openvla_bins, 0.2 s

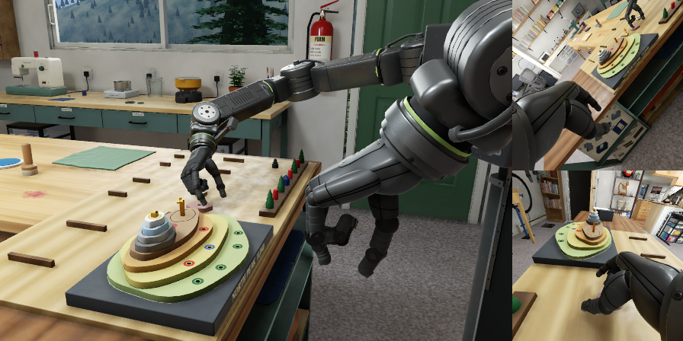R -92 56 896, 43 90 -8, -57 20 -80, 33, tips 13 8 105, 13 70 106, 5 37 62, -9 34 55, -18 33 50. L 79 78 371, -1 95 30, 87 16 -47, 14, tips 12 -21 104, 13 -58 106, 6 -37 62, -8 -34 55, -18 -33 50. Base. Camera 366, 1 -96 -30

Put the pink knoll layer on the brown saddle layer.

126 127 128 140 114 149 114 128 128 128 128 128 128 128 128 128 128 128 128 128 128 128 128 128 128 128 128 128 44 128 128 128 128 128 128 128 128 128 128 128 128 128 128 128 128 128 128
